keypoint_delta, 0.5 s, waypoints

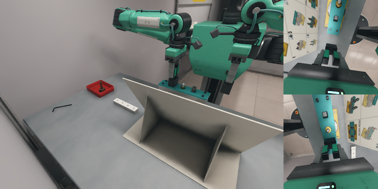R 144 271 590, 0 100 1, -61 1 -79, 44. L 324 228 454, 0 100 0, 60 0 80, 44. Base. Camera 474, -1 55 83, 100 2 0

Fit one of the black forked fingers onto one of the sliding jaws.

R500504501494501490506500506 L500499500494500492506500508 B500500500
